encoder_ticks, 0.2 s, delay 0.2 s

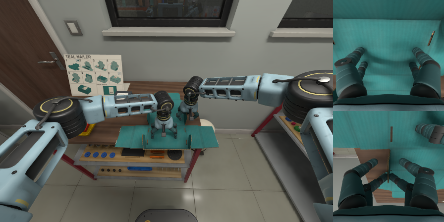R joints 104 22 -120 82 -83 61 147, 568 -107 804, 20 0 -98, 0 100 0, 44, tips 19 -30 131, 19 30 131, -19 7 128, -19 -7 128. L joints 85 14 -100 82 -93 78 158, 479 13 765, 0 0 -100, -1 100 0, 100, tips 19 58 131, 19 -58 131, -19 -58 131, -19 58 131. Torso joints 591. Base. Head 0 46. Camera 132 0 1293, 70 0 -72, 0 -100 0
3226,2301,680,2978,1099,2744,3723,44,19,-30,131,19,30,131,-19,7,128,-19,-7,128,3014,2213,909,2977,985,2937,3850,100,19,58,131,19,-58,131,-19,-58,131,-19,58,131,591,0,0,2048,2049,2570

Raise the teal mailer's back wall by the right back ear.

3288,2347,642,3146,982,2696,3883,43,19,-30,131,19,30,131,-19,-3,123,-19,3,123,3004,2210,902,2971,978,2926,3849,99,19,57,131,19,-58,131,-19,-58,131,-19,56,131,590,0,0,2048,2050,2571
